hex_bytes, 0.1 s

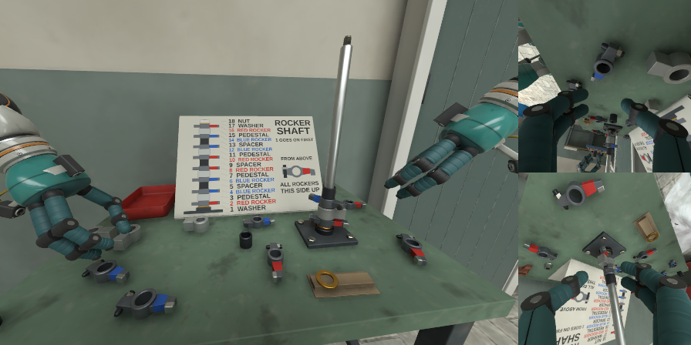R 251 106 292, -54 79 28, -56 -10 -82, 43, tips 0 -31 146, 12 29 146, -12 29 146. L -242 179 241, 58 81 -2, -14 12 98, 43, tips 0 30 146, 12 -30 147, -12 -29 147. Base. Head -6 17. Camera 251, 0 29 96, 100 0 0

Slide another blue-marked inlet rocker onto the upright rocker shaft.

800800800800800800A8580080080080080080080080080085C7F37E48088017FAA9A800800800800800800800800800800800800800800
